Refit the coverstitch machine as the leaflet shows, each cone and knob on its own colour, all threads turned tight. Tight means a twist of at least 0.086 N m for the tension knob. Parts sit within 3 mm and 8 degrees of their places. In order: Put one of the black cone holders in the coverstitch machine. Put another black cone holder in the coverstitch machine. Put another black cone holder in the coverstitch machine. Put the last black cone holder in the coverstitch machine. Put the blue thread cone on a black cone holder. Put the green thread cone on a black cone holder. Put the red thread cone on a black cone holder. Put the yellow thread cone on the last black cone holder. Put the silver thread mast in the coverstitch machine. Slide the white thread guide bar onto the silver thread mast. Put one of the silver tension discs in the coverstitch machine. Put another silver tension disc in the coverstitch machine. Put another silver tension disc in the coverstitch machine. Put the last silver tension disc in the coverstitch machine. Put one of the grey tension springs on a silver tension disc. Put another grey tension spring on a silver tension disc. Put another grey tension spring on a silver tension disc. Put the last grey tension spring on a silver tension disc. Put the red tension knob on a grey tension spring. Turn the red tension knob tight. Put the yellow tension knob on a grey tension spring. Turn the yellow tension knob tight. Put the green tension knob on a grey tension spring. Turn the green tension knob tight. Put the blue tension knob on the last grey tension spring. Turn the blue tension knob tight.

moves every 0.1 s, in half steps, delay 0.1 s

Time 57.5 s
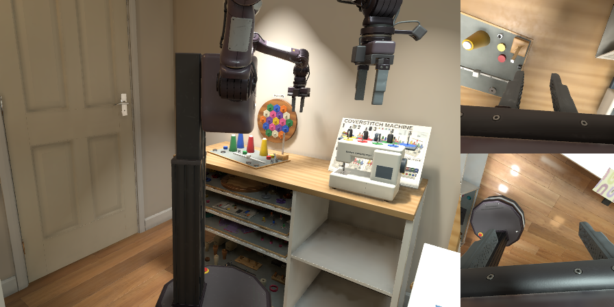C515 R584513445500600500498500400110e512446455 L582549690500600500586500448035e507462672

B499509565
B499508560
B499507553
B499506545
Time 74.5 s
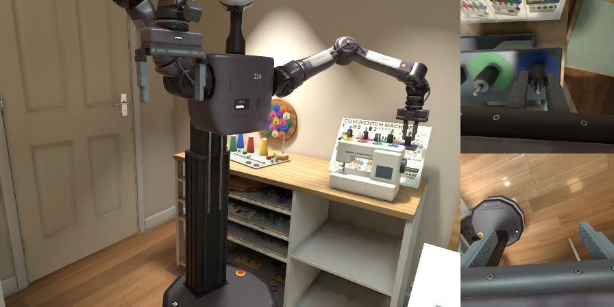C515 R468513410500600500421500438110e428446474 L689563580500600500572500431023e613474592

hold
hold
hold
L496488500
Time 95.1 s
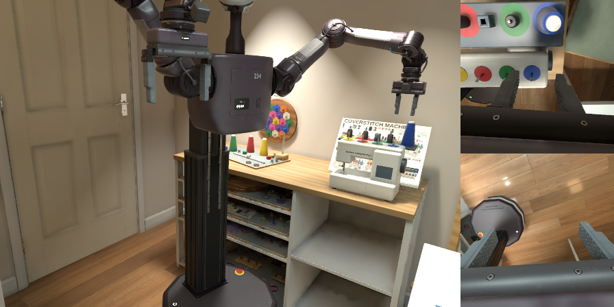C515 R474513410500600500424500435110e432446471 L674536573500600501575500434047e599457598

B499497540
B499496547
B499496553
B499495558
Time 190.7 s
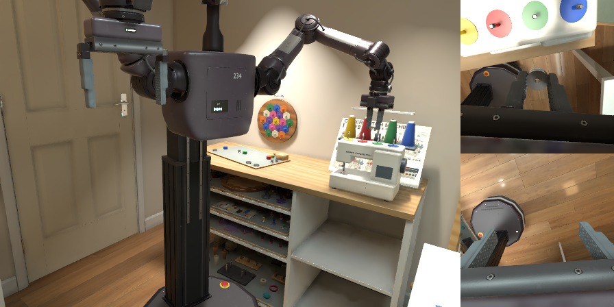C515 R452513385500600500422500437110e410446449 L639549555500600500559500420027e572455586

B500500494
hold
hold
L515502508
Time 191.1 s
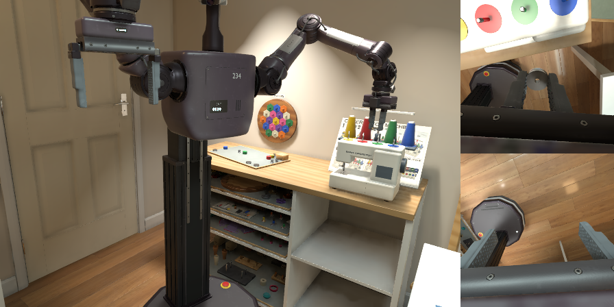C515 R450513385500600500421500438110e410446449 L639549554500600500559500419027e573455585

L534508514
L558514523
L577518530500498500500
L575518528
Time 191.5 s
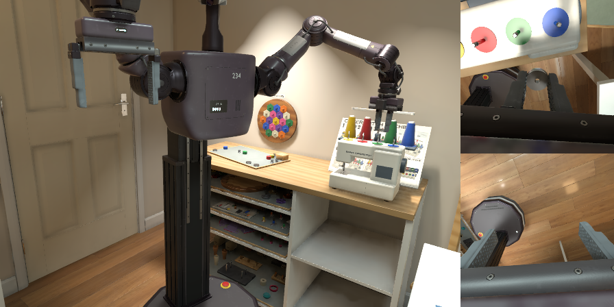C515 R450513385500600500421500438110e410446449 L652552558499600500559500419027e580459579

L564514522
L544508516
L525504509
L510500503
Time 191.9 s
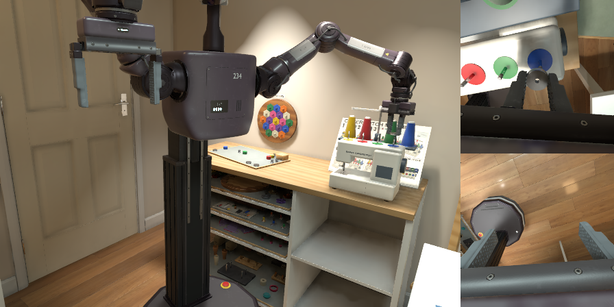C515 R450513385500600500421500438110e409446449 L663555562499600500559500419027e587464572

hold
hold
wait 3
L498496500
hold
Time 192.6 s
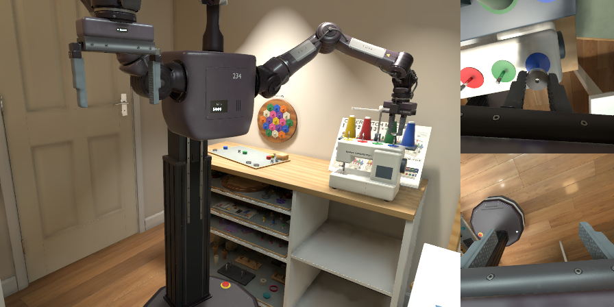C515 R450513385500600500421500438110e410446449 L664555562500600500559500419027e588464572

L496498500
hold
hold
L498500502
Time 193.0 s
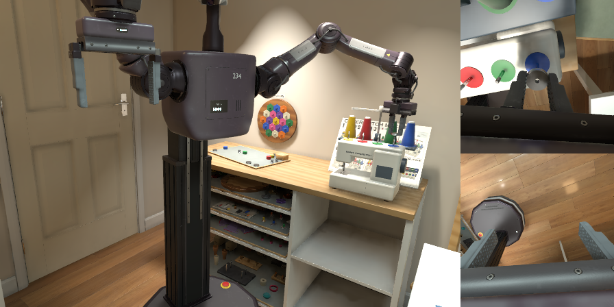C515 R450513385500600500421500438110e410446449 L664555562500600500559500419027e587464572

L500502502500500498500
L500504502
L498506502
L496508501
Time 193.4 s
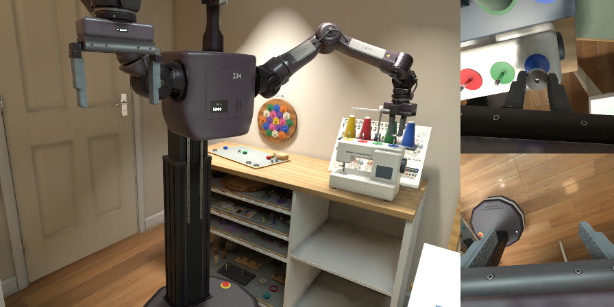C515 R450513385500600500421500438110e410446449 L664557562500600500559500419027e588465572

L496510500
hold
L498500502
hold
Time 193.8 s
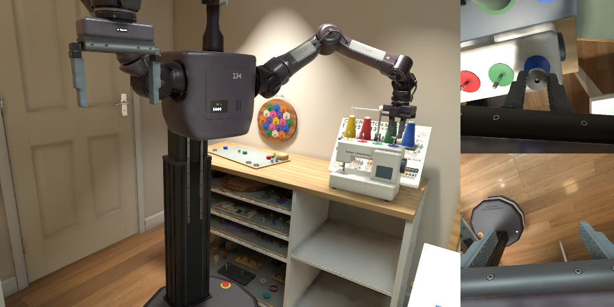C515 R450513385500600500421500438110e410446449 L664558562500600500559500419027e588465573

hold
L496506500
L496516500
L498522502
L498524502
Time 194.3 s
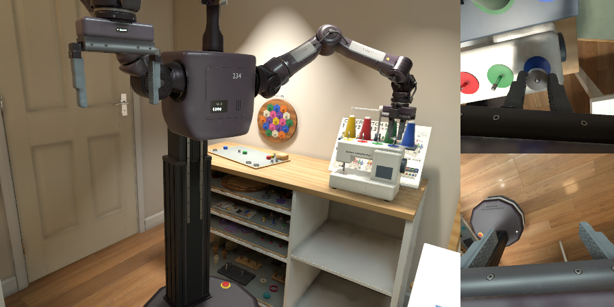C515 R450513385500600500421500438110e410446449 L664560562501600500559500419027e589466573

L498530502
L498520502
L498510502
L496506500
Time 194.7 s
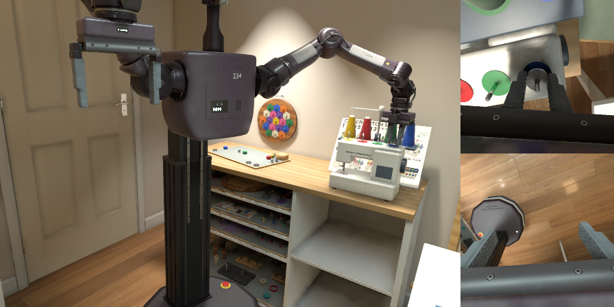C515 R450513385500600500421500438110e410446449 L664566562500600500559500419027e590469574

hold
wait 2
L498498502500500500514
hold
hold
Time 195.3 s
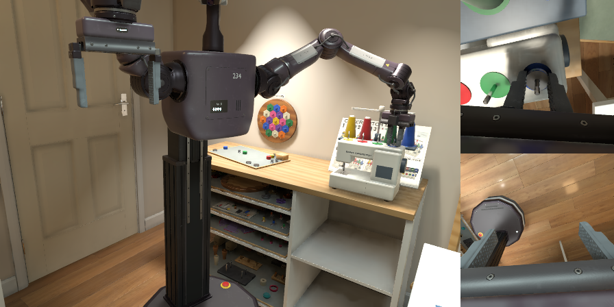C515 R450513385500600500421500438110e410446449 L664566562500600500559500419027e590469574

hold
hold
hold
L498488500
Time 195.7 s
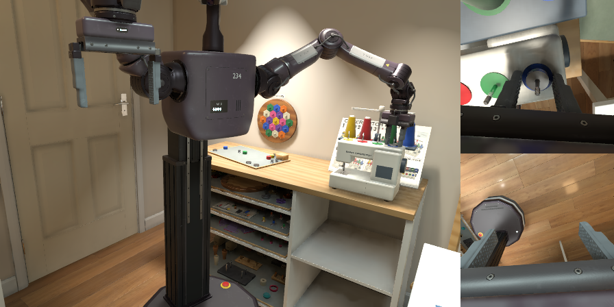C515 R450513385500600500421500438110e410446449 L664566562500600500559500419041e590469574

L498470500
L488450502
L473436505
L451438508500502500500
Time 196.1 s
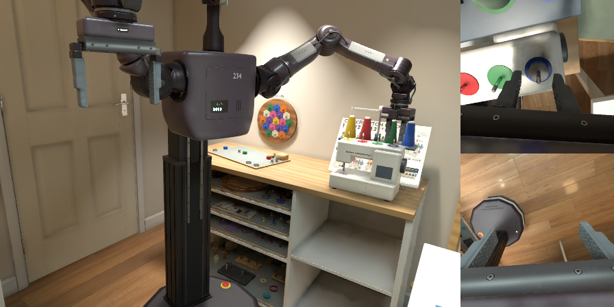C515 R450513385500600500421500438110e410446449 L662557562500600500559500419041e586464575

L426456513500504500500
L415474516
L420484514500502500500
L436490510
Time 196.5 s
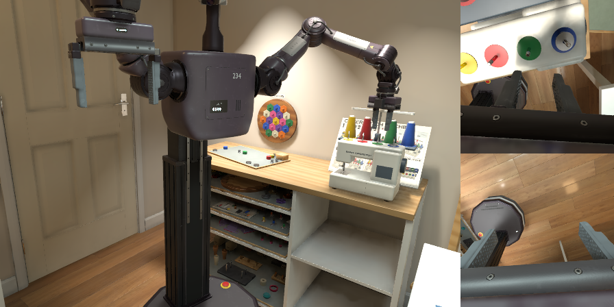C515 R450513385500600500421500438110e410446449 L645550565501600500557499418041e573457586

L457494507500502502500
L475498503
hold
hold
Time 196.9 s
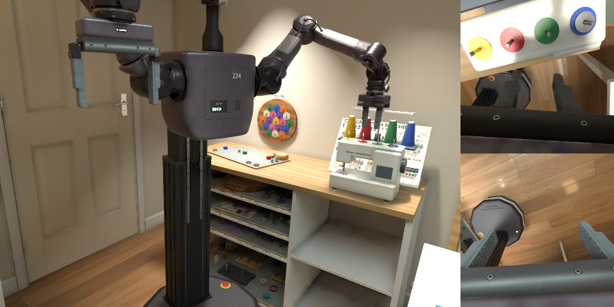C515 R450513385500600500421500438110e410446449 L639549565500600500557500418041e569455589

hold
hold
B500500501
B499500507
B499501515
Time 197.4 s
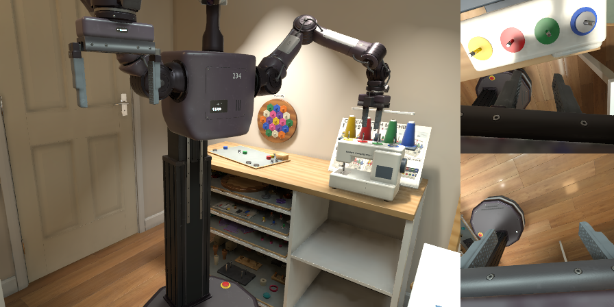C515 R451513385500600500422500438110e410446449 L639549566500600500557500418041e569455590

B498501523
B497501530
B496501537
B496502544
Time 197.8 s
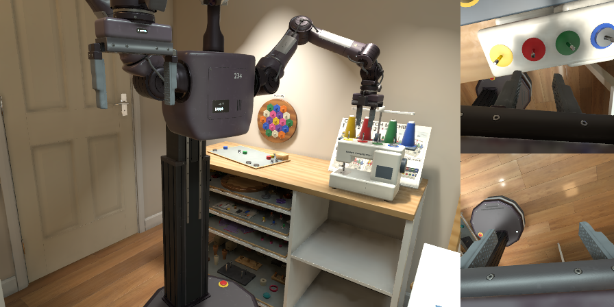C515 R462513385500600500427500432110e417446445 L636549580500600500563500422041e563455600

B495502551
B495502557
B494502562
B494502566
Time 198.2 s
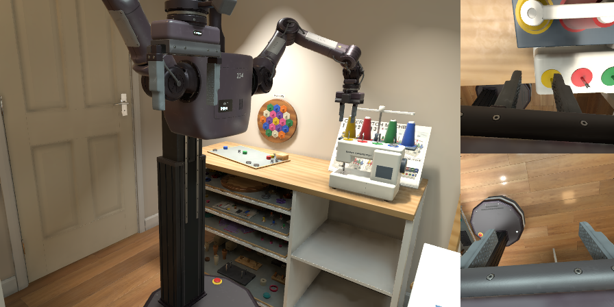C515 R485513387500600500439500421110e432446439 L625549608500600500575500434041e548455616

L496498501 B493502570
B493502574
B492502577
B492502579
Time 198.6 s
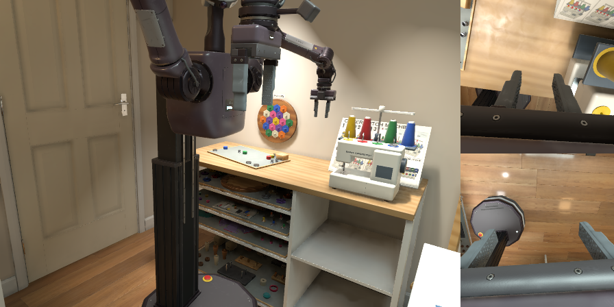C515 R519513398500600500461500408110e453446435 L598549647500600500589500455041e525455634

B492502580
B493503581
B493503581
B493502580
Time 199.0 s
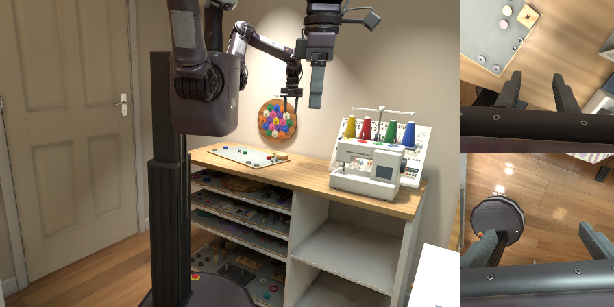C515 R550513417500600500485500401110e477446436 L564549678500600500598500479041e496455647

B492502578
B492502575
B493502572
B494502569
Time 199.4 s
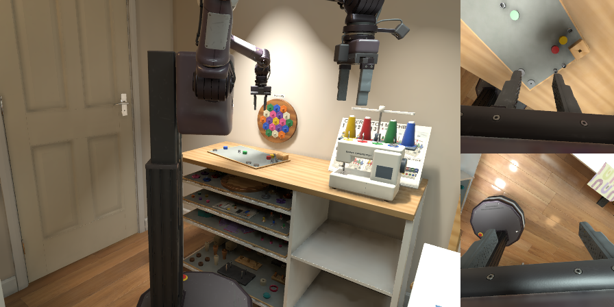C515 R570513438500600500506500400110e497446442 L530549696500600500600500500041e467455652

B494502564
B494502559
B495502554
B496502548
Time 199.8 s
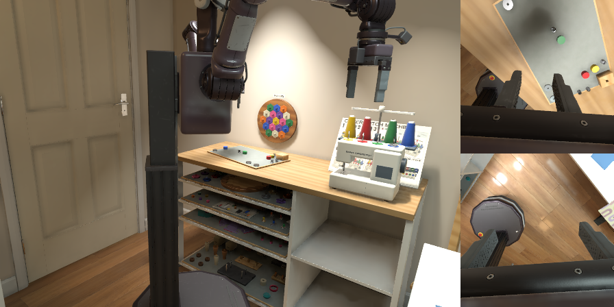C515 R586513462500600500525500403110e512446451 L496549707500600500598500519041e443455652

B496501541
B497501534
B498501527
B498501519
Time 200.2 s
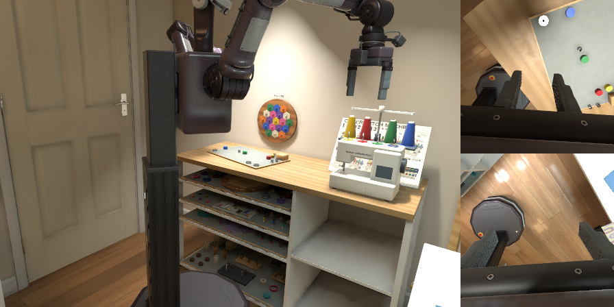C515 R592513477500600500537500407110e521446457 L473549710500600500595500531041e430455649

B499500511
hold
hold
hold
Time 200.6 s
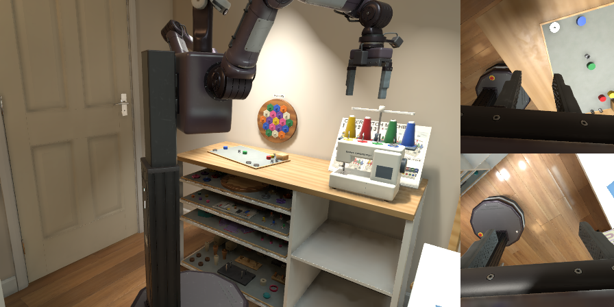C515 R594513481500600500540500408110e522446458 L468549710500600500594500533041e428455648

hold
hold
L498502500
L502518502
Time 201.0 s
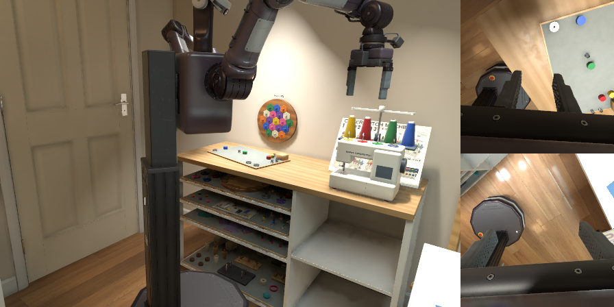C515 R594513481500600500540500408110e522446458 L469549710500600500594500533041e428455649

L503540506
L506566515500502500500
L509588521
L511600524500502500500
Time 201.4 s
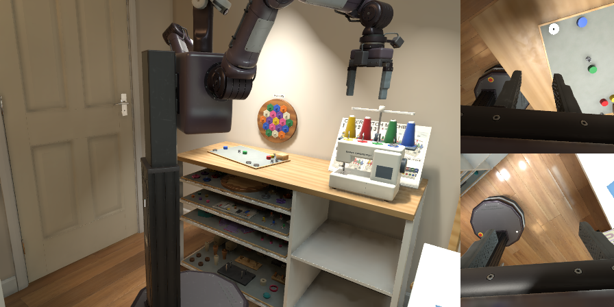C515 R594513481500600500540500408110e522446458 L470564713500600500595500533041e430463656

L513602524502504500500
L513600524502504500500
L513600524
L513600524500502500500
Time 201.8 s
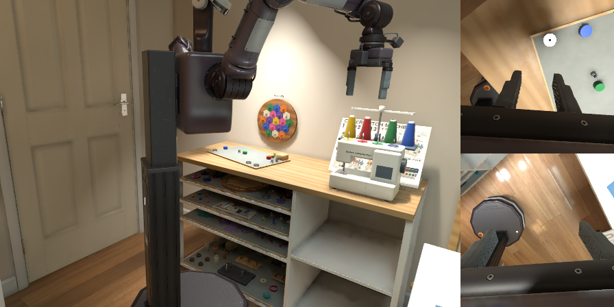C515 R594513481500600500540500408110e522446458 L474587719500600500595500530041e435477667

L511598522500504500500
L510586519
L508570517502502498500
L509548511
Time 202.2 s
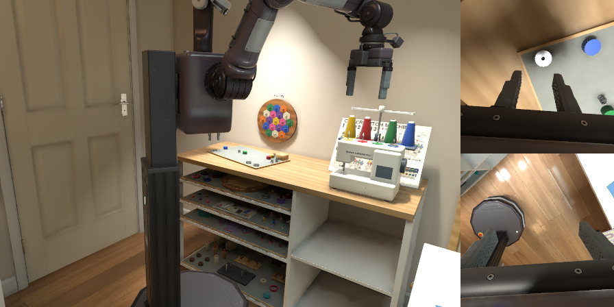C515 R594513481500600500540500408110e522446458 L476607724500600499596501529041e443492672

L506530503
L504512500
hold
hold
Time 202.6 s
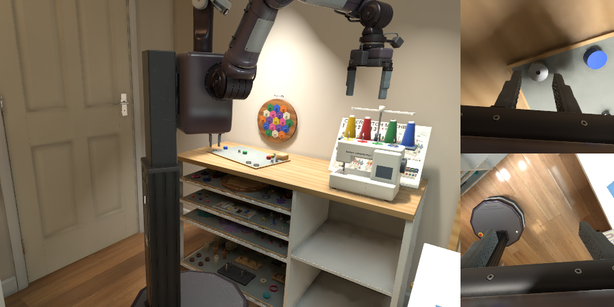C515 R594513481500600500540500408110e522446458 L477611725500600500596500528041e446494673

L499498496
hold
hold
L499508496
L499520496
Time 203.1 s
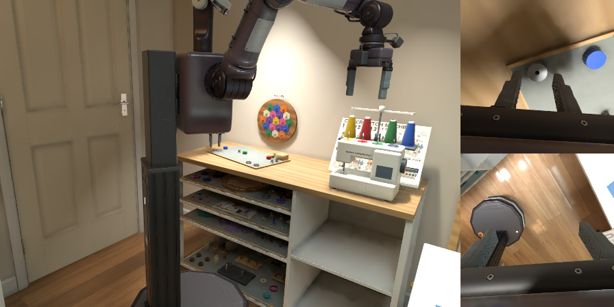C515 R594513481500600500540500408110e522446458 L477612725500600500596500528041e446494673

L498522498500502500500
L498520498
L498514498502500500500
L498508498
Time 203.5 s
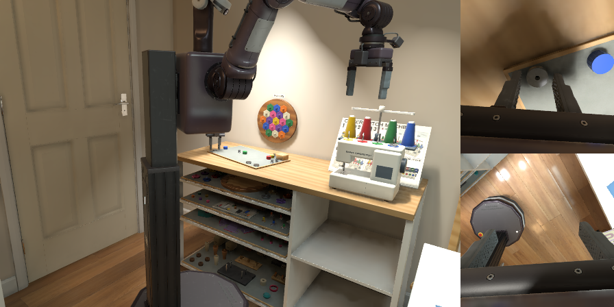C515 R594513481500600500540500408110e522446458 L477617725500600500596500528041e448497674

hold
hold
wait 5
L496498498500500500496
hold
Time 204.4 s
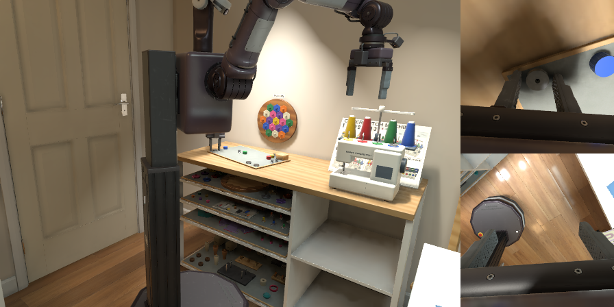C515 R594513481500600500540500408110e522446458 L477618725500600500596500528041e448497674

hold
hold
L500496498
hold
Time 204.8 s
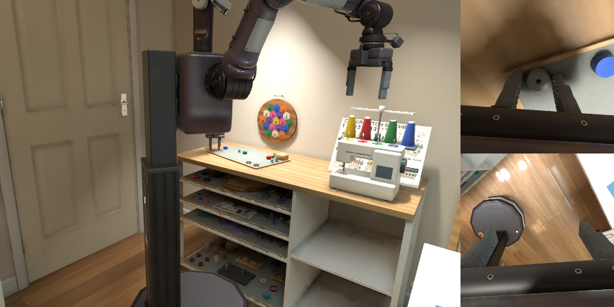C515 R594513481500600500540500408110e522446458 L476618725500600500596500528037e448497674

L498496498500500500496
L498498498
L498498498500500500496
hold
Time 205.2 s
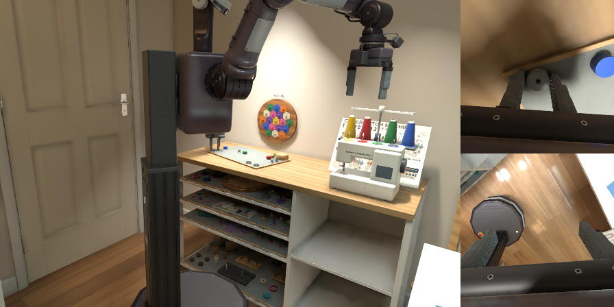C515 R594513481500600500540500408110e522446458 L476618725500600500596500528030e449497674

L500496498500500500496
hold
L498498498500500500496
hold
L498486498
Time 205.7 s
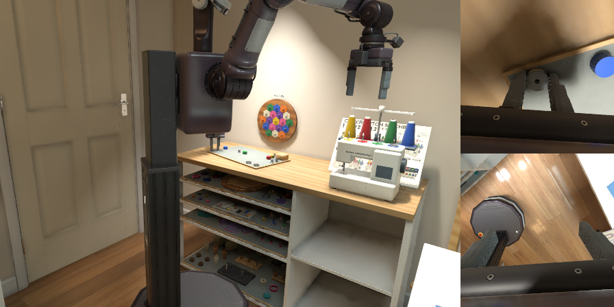C515 R594513481500600500540500408110e522446458 L476618725499600499596501528029e449497674

L499468496502500500505
L503444494
L505418493
L509400491
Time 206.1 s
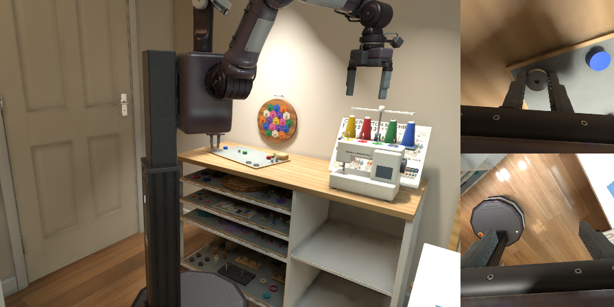C515 R594513481500600500540500408110e522446458 L477609725500600500596500528029e443491672

L514396486
L520396482498502500500
L527398479
L531402476500502500500
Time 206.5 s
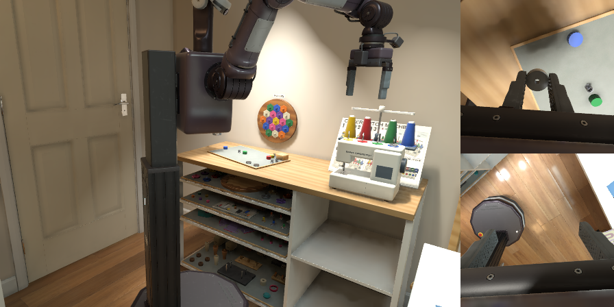C515 R594513481500600500540500408110e522446458 L481587722500600500596500527029e439480669

L533404474
L534404472500502500500
L534404472
L531412476500502500500
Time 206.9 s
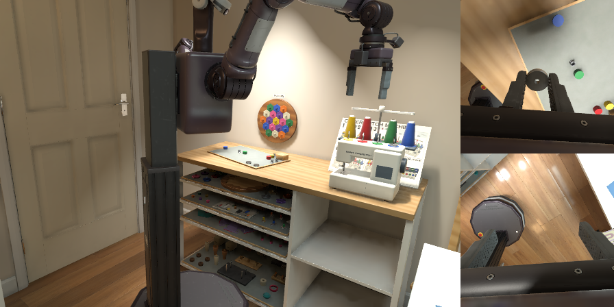C515 R594513481500600500540500408110e522446458 L489566717500600501597500526029e440469664

L527424477
L520442482498502500500
L513460490
L507478495
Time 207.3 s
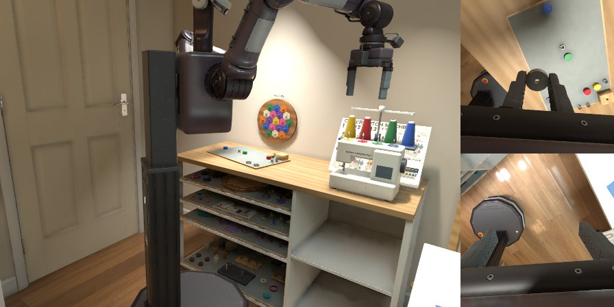C515 R594513481500600500540500408110e522446458 L495551713500600500597500524029e442463660

hold
L498498498
hold
hold
B500500498
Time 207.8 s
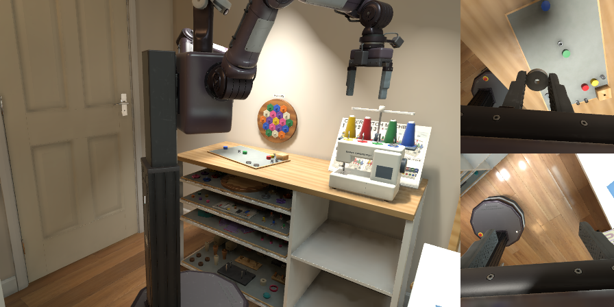C515 R594513481500600500540500408110e522446458 L495549713500600500597500524029e443463660

B500500492
B500500484
B500500475
B500500467
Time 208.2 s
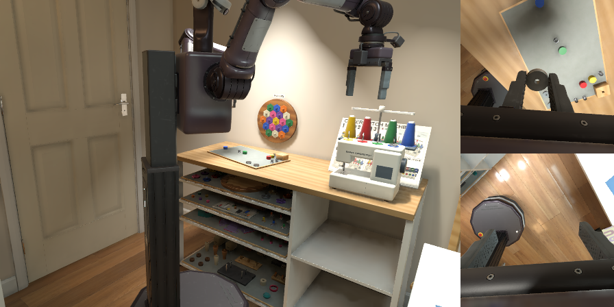C515 R591513475500600500535500406110e518446455 L503549711500600500598500520029e448463660

B500500459
B500500452
B500500446
B500500440
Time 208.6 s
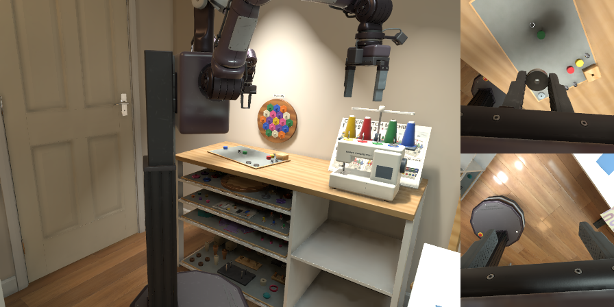C515 R580513456500600500521500402110e505446448 L528549703500600500600500505029e466463661

B500499435
B499499430
B499500426
B500500423
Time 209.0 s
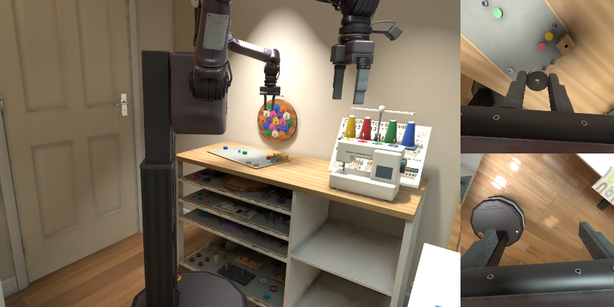C515 R555513429500600500497500400110e483446440 L565549681500600500598500481029e491463656

B500500422
B500500421
B500500420
B500500421
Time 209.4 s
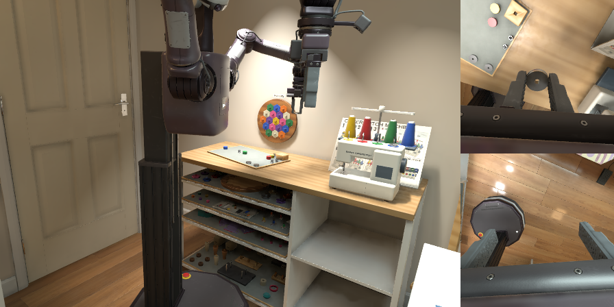C515 R529513411500600500475500403110e458446437 L593549655500600500592500460029e519463645

B499500423
B499499425
B500499428
B500500433
